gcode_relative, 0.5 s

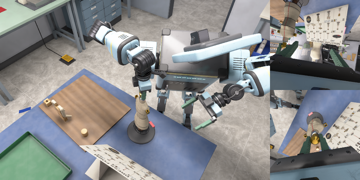R 364 -243 357, 0 0 -100, 95 32 0, 29. L 449 -19 333, 40 -79 -47, 89 45 -1, 110. Base. Camera 960 -208 1092, -64 -8 -76, -11 99 0

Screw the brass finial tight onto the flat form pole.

T1 G91 G1 X0.0 Y0.0 Z0.0 A0.0 B0.0 C1.6 S41.4
